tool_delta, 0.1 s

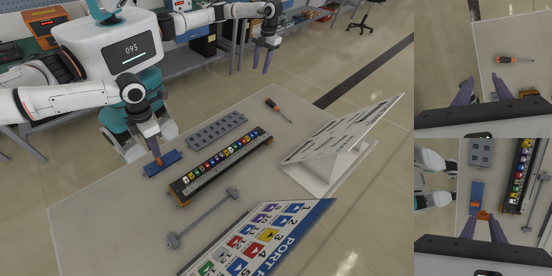R -195 525 391, -1 100 0, 61 0 -79, 33. L 264 496 886, 0 100 0, 61 0 -79, 54. Base. Camera 679, -1 76 65, 100 1 0

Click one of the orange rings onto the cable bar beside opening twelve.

R538540500499501500467 L500500500 B500500500
